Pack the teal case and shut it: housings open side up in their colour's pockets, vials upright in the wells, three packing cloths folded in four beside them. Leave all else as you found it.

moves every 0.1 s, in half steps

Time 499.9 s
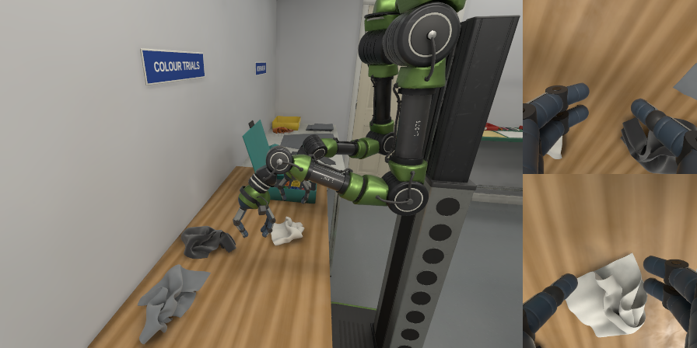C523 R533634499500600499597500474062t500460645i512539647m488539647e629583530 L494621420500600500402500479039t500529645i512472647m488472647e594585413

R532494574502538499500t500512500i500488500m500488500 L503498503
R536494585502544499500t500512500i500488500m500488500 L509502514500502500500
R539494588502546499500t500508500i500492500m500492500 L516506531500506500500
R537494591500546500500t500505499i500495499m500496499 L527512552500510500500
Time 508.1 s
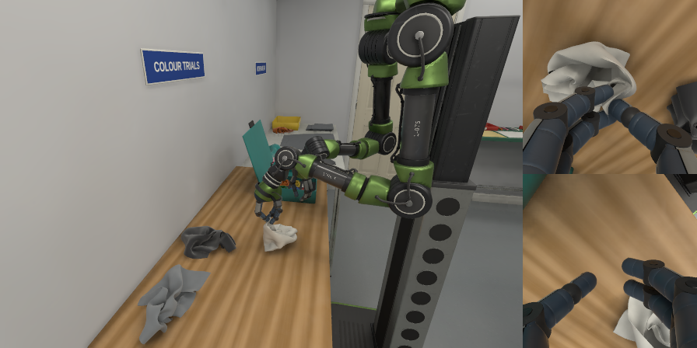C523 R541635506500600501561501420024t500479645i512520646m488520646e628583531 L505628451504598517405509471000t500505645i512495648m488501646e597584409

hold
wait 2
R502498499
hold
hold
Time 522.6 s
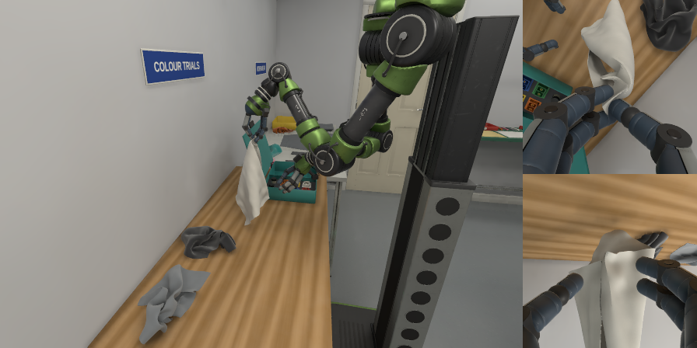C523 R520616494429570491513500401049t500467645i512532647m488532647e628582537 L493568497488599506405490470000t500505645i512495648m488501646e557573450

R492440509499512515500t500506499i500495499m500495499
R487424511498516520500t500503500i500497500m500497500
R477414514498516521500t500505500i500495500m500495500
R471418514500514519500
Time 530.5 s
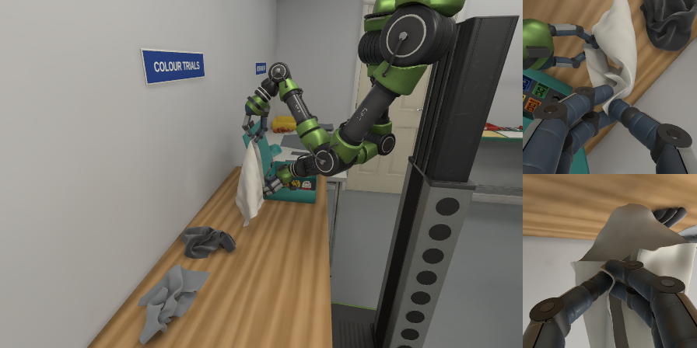C523 R500625498418553479525500403000t500495646i512504648m488505648e627583530 L493568497488599506405490470000t500505645i512495648m488501646e557573450

hold
hold
hold
hold
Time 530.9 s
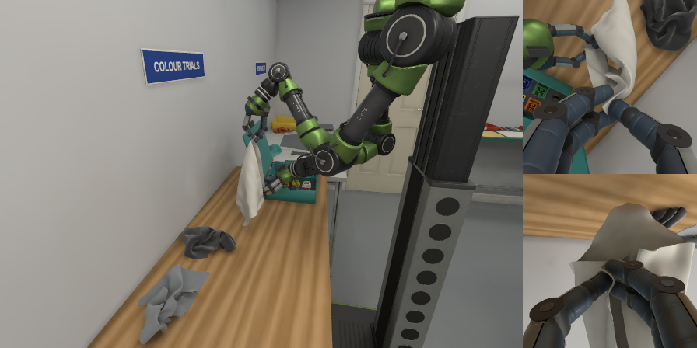C523 R500625498418553479525500403000t500495646i512504648m488505648e627583530 L493568497488599506405490470000t500505645i512495648m488501646e557573450

hold
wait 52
R504496507503496497500 L501500489500502500500
R505492517508490491500 L500500479500504500500
R508484533514484485500 L495502466499508498500
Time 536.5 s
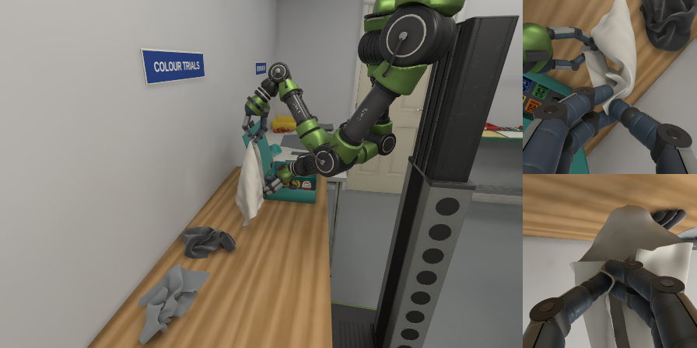C523 R500625499419555478527501404000t500495646i512504647m488505648e628583530 L493569496488599506405490471000t500505645i512495648m488501646e557574449

R509476541519478481500 L495504458497510497500
R509472548521476479500 L493506452497512497500
R507466548522474478500 L495508451497512497500
R506462544522474478500 L493508452497512497500
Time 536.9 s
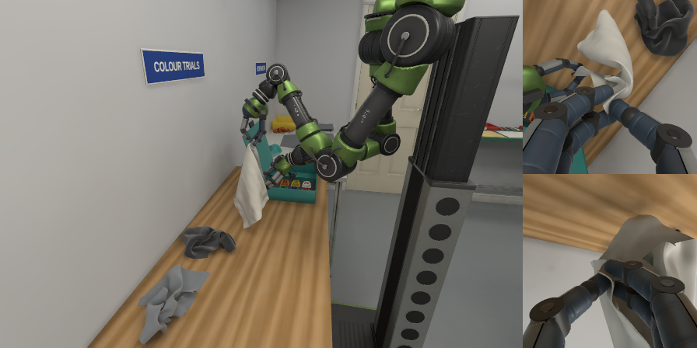C523 R502621507430567475540507409000t500495646i512503647m488505648e631583528 L491570489490599505403492477000t500505645i512495648m488501646e557576445

R505458542522474476500 L494508454497512497500
R503454541522474476500 L494510454497512497500
R503448541522474476500 L496510453497514497500
R502444539524472476500 L496512455499512496500
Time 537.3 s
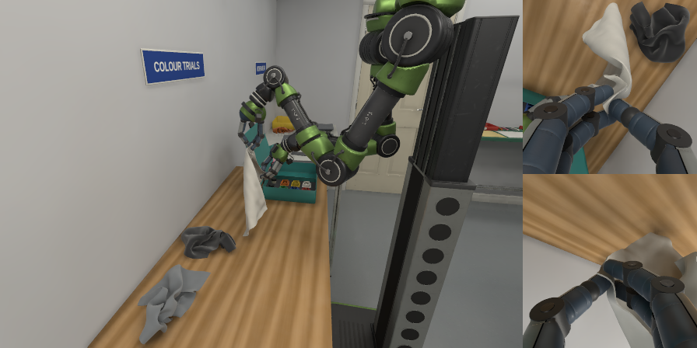C523 R502614514444579474555511417000t500495646i512503647m488505648e628584524 L490572481493600504401493485000t500505645i512495648m488501646e557577440

R503440535524472476500 L496512455496512495500
R503440528524472476500 L495512459497512497500
R501440523522472476500 L496512461497512497500
R501440516522472476500 L497512465497510497500
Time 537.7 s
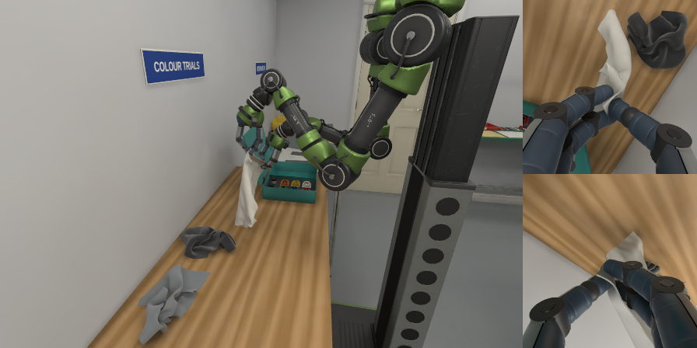C523 R503604520460589477569513429000t500495646i512503647m488505648e619585522 L489574474495600503400495492000t500505645i512495648m488501646e558579436

R499440511522472476500 L497510465499510496500
R500440506522474476500 L498508467497508497500t500479488
R497440505522474476500 L499508469497508499500
R497440503522474476500 L499508471497508499500
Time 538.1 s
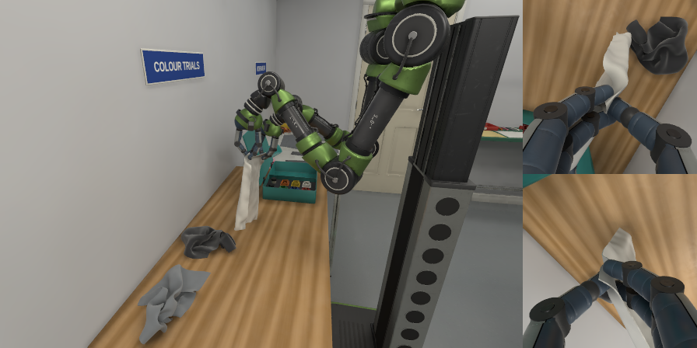C523 R503594521476596484581511443000t500495646i512502647m488505648e605585522 L488576469497600502400497497000t500505645i512495648m488501646e559580433

R495440504522474476500 L499508471497508499500
R494438502522474476500 L500508473497508499500
R492440502522474476500 L500508475497508499500
R494448502519478479500 L500506479497506499500
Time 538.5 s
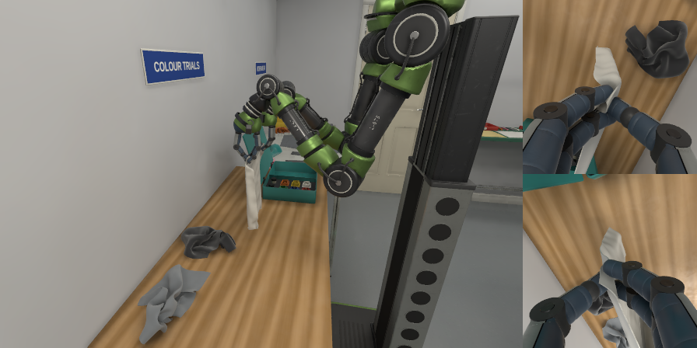C523 R502584522491599493590505457000t500495646i512502647m488505648e590583521 L488578465498600501400498502000t500505645i512495648m488501646e560580430

R497460503515482482500 L501504483497504499500
R499474504 L500502487497502499500
L501500489
hold
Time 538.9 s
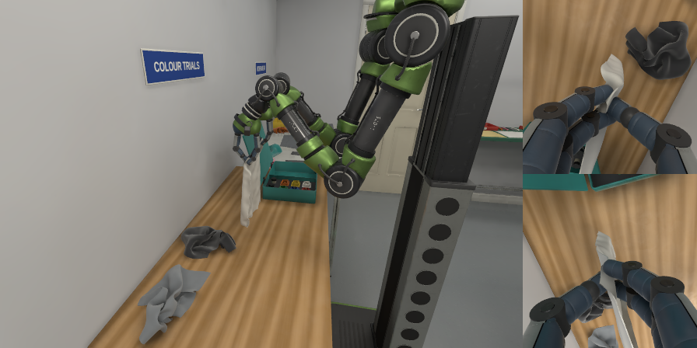C523 R501578521499600499594500465000t500495646i512502647m488505648e582581520 L488578464499600501400499505000t500505645i512495648m488501646e560581429

hold
hold
hold
hold
